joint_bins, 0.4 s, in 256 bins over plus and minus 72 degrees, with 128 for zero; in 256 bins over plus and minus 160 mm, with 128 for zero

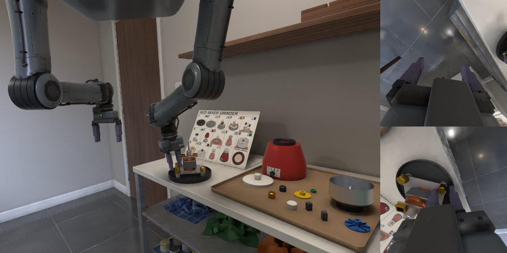R joints -2 -7 -36 72 47 -69 142, 353 -59 69, 7 -12 -99, -47 87 -14, 29. L joints -8 2 -6 104 14 -96 -16, 381 234 189, 0 0 -100, -15 -99 0, 94. Torso joints 710. Base. Camera -559 -178 365, 99 5 -14, 5 -100 -5

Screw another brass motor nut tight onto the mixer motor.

132 143 116 134 92 118 88 79 128 128 128 128 128 128 128 255 129 128 128 128
